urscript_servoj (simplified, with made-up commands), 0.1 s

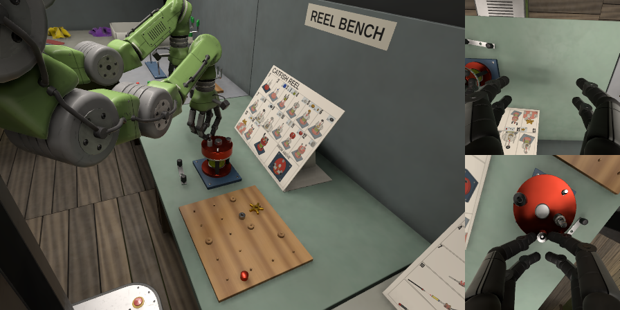R joints -46 27 33 44 133 131 -29, 460 199 132, 0 0 -100, -89 -46 0, 17, tips 18 -16 147, 18 17 146, -18 12 144, -18 -11 144. L joints 29 -15 84 47 114 155 -5, 446 401 203, 0 0 -100, -1 100 0, 108, tips 18 62 147, 18 -62 146, -18 -62 147, -18 62 147. Torso joints 780. Base. Camera 191 -527 588, 38 73 -57, 90 -42 6
right: servoj([-0.8061, 0.4792, 0.5759, 0.7609, 2.3128, 2.2829, -0.5009])
right: rq_move(220)
right: set_thumb([0.018, -0.016, 0.147])
right: set_index([0.018, 0.017, 0.146])
right: set_middle([-0.018, 0.012, 0.144])
right: set_ring([-0.018, -0.011, 0.144])
left: servoj([0.5070, -0.2672, 1.4659, 0.8203, 1.9826, 2.7139, -0.0891])
left: rq_move(36)
left: set_thumb([0.018, 0.062, 0.147])
left: set_index([0.018, -0.062, 0.146])
left: set_middle([-0.018, -0.062, 0.147])
left: set_ring([-0.018, 0.062, 0.147])
set_torso([0.780])
set_base([0.000, 0.000, 0.0000])

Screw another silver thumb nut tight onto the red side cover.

right: servoj([-0.8088, 0.4387, 0.6370, 0.7394, 2.3120, 2.2843, -0.7956])
right: set_thumb([0.018, -0.017, 0.146])
right: set_index([0.018, 0.016, 0.146])
right: set_middle([-0.018, 0.012, 0.145])
right: set_ring([-0.018, -0.012, 0.145])
left: set_thumb([0.019, 0.063, 0.146])
left: set_index([0.018, -0.062, 0.147])
set_base([0.000, 0.000, 0.0001])
